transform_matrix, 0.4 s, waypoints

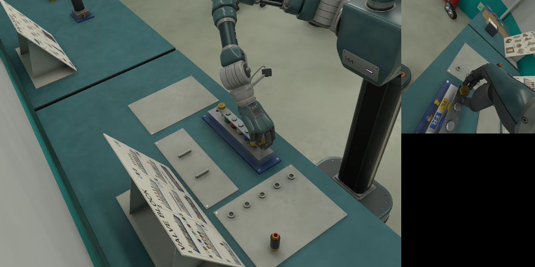R 455 -19 895, 1 1 -100, 1 100 1, 21, tips 15 27 124, 24 64 126, 6 62 126, -10 43 56, -22 41 51. Base. Camera 957 577 1733, -31 -63 -71, -84 54 -11
matrix: -1.000 0.009 0.005 0.455 0.009 1.000 0.008 -0.019 -0.005 0.008 -1.000 0.895; gripper: 0.021; thumb: 0.015 0.027 0.124; index: 0.024 0.064 0.126; middle: 0.006 0.062 0.126; ring: -0.010 0.043 0.056; little: -0.022 0.041 0.051
base: 0.000 0.000 0.000

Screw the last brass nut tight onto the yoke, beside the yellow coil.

matrix: -0.836 -0.549 0.002 0.455 -0.549 0.836 0.005 -0.019 -0.005 0.003 -1.000 0.896; gripper: 0.035; thumb: 0.015 0.021 0.124; index: 0.023 0.073 0.126; middle: 0.006 0.072 0.126; ring: -0.010 0.043 0.059; little: -0.021 0.039 0.054
base: -0.001 -0.001 -0.001
